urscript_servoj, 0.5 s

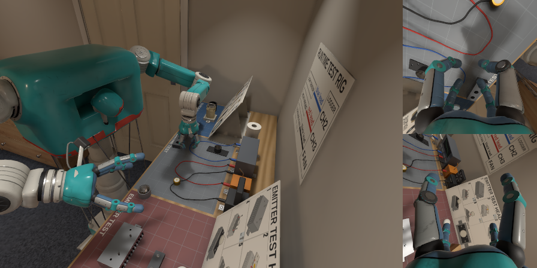R joints 26 76 -21 127 86 -30 80, 465 -223 312, 60 72 -34, 79 -60 12, 126, tips 0 -73 123, 72 0 123, 0 72 123, -72 0 123. L joints 53 47 -56 119 -109 100 -22, 367 183 114, -1 1 -100, -15 -99 0, 44, tips 0 29 123, 29 0 123, 0 -28 123, -28 0 123. Torso joints 530. Base. Camera 722 -418 664, -36 73 -58, 88 47 5
servoj([0.4477, 1.3268, -0.3636, 2.2160, 1.4925, -0.5198, 1.4040]) # right
rq_move(0) # right
set_thumb([0.000, -0.073, 0.123]) # right
set_index([0.072, 0.000, 0.123]) # right
set_middle([0.000, 0.072, 0.123]) # right
set_ring([-0.072, 0.000, 0.123]) # right
servoj([0.9258, 0.8116, -0.9734, 2.0815, -1.8950, 1.7385, -0.3911]) # left
rq_move(167) # left
set_thumb([0.000, 0.029, 0.123]) # left
set_index([0.029, 0.000, 0.123]) # left
set_middle([0.000, -0.028, 0.123]) # left
set_ring([-0.028, 0.000, 0.123]) # left
set_torso([0.530])
set_base([0.000, 0.000, 0.0000])

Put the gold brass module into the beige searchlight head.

servoj([0.4497, 1.3259, -0.3646, 2.2174, 1.4896, -0.5209, 1.4075]) # right
servoj([1.0862, 0.4714, -1.1267, 1.7770, -1.9619, 1.6839, -0.1835]) # left
rq_move(166) # left
set_middle([0.000, -0.029, 0.123]) # left
set_ring([-0.029, 0.000, 0.123]) # left
set_base([0.000, 0.000, 0.0002])
